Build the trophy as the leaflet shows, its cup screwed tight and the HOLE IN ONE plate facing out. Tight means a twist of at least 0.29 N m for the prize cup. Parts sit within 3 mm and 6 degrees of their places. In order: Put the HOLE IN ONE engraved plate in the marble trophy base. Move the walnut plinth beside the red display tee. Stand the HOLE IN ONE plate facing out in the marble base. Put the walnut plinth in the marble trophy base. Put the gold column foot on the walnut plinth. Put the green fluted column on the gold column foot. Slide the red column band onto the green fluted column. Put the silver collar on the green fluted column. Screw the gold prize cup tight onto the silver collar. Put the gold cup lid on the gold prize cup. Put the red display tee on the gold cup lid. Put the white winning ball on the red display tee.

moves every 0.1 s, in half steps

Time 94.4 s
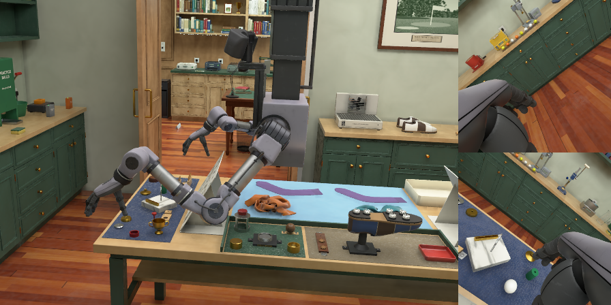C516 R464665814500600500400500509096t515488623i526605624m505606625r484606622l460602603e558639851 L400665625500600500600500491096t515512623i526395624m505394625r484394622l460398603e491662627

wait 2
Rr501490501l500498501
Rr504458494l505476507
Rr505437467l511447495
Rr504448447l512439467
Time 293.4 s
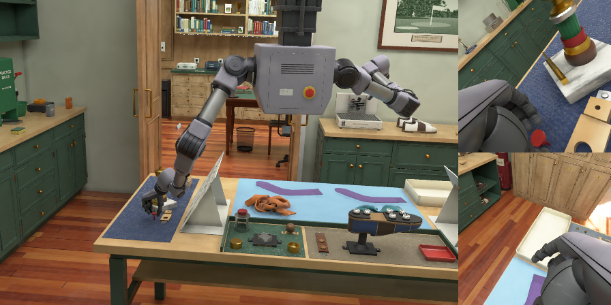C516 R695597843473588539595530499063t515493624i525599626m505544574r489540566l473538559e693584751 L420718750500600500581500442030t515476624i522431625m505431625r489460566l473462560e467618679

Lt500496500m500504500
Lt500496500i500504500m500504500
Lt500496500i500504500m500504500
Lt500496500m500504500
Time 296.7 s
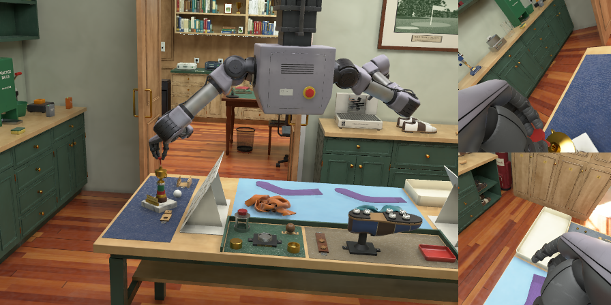C516 R695597843473588539595530499063t515493624i525599626m505544574r489540566l473538559e693584750 L422664792500600500581500442014t516468624i522438625m505439625r488458556l472460551e444606695

L505504497504500509500
L509510496506500517500
L509518496504500514500
L504520500
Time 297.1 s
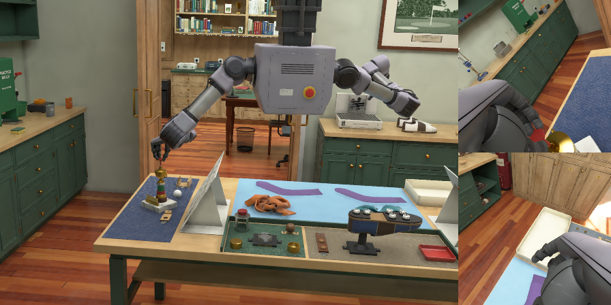C516 R695597843473588539595530499063t515493624i525599626m505544574r489540566l473538559e693584750 L423666792492600503581508442014t516468624i522438625m505439625r488458556l472460551e450612693

L498516501
L500516500
L500516500
L500514500
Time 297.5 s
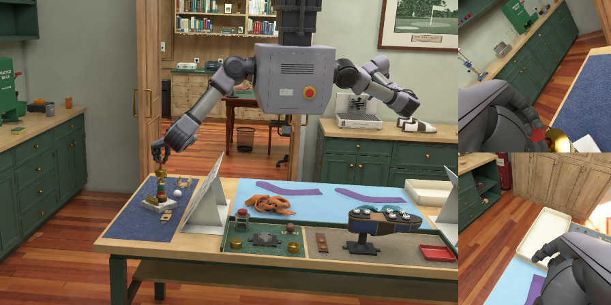C516 R695597843473588539595530499063t515493624i525599626m505544574r489540566l473538559e693584750 L423669792491600503581509442014t516468624i522438625m505439625r488458556l472460551e454615694

L500508500
hold
hold
Lt500496499i500503499m500503499
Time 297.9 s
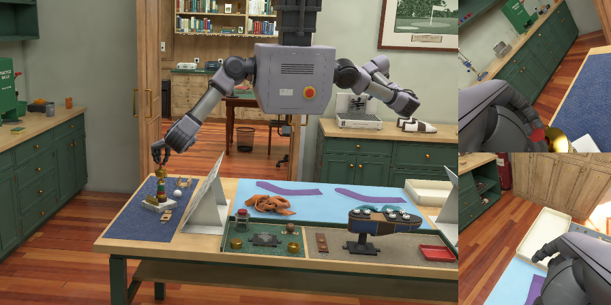C516 R695597843473588539595530499063t515493624i525599626m505544574r489540566l473538559e693584750 L423670792491600503581509442014t516468624i522438625m505439625r488458556l472460551e454616694

Lt500499500i500501500m500501500
Lt500501500i500499500m500499500
hold
Lt500501500i500498500m500499500
